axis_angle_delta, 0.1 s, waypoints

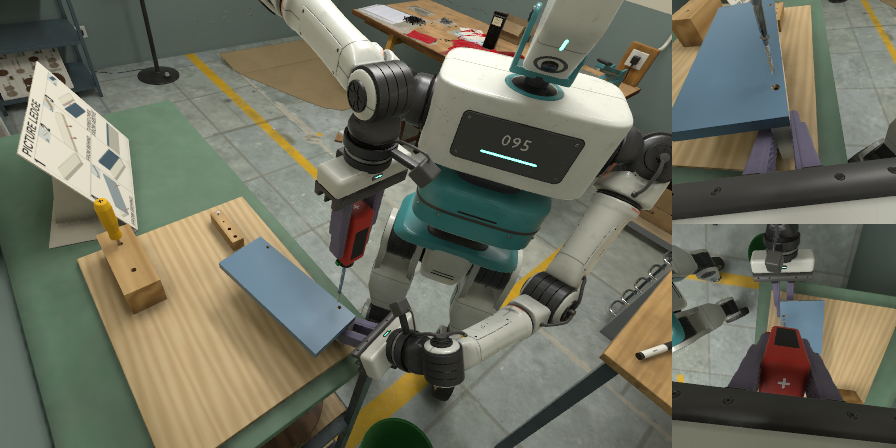R 396 -211 299, -1 -1 -100, 85 -53 0, 42. L 396 -208 44, -31 -75 -58, -93 38 0, 18. Base. Camera 814 -132 757, -69 -17 -70, -34 93 10

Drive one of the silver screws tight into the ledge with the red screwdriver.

right position: 0.1 0.3 -0.5; rotation: 0.26 0.78 -0.57 0.3; gripper: 3.2
left position: 0.0 0.0 0.0; rotation: -0.18 -0.94 0.28 0.9; gripper: 0.0
base: 0.0 0.0 0.0
